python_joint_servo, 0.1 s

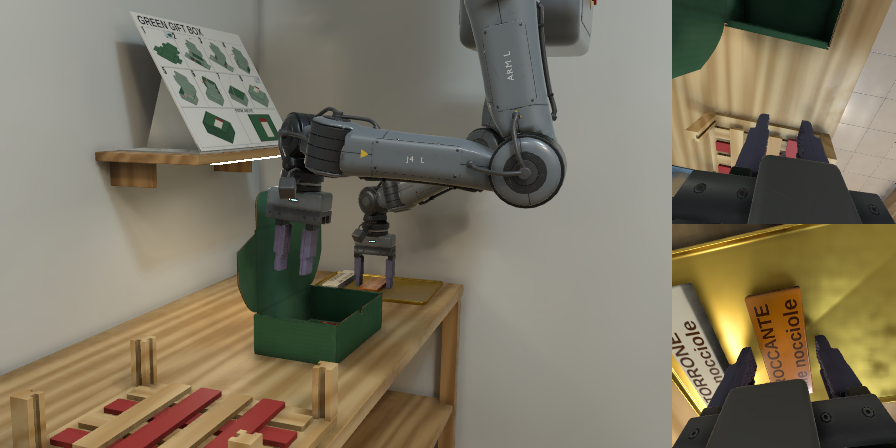R joints 6 3 25 66 -2 -73 64, 406 -416 819, 0 0 -100, -100 -5 0, 69. L joints -19 -3 2 120 -38 -98 -54, 322 214 996, 8 6 -100, -100 -1 -8, 34. Torso joints 656. Base. Camera -170 1205 1241, 38 -91 -16, -92 -39 1
right.servo_j([0.096, 0.053, 0.430, 1.158, -0.037, -1.268, 1.123])
right.gripper.move(0.069)
left.servo_j([-0.335, -0.045, 0.038, 2.096, -0.662, -1.702, -0.951])
left.gripper.move(0.034)
torso.move(0.656)
base.move(0.000, 0.000, 0.000)

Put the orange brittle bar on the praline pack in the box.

right.gripper.move(0.066)
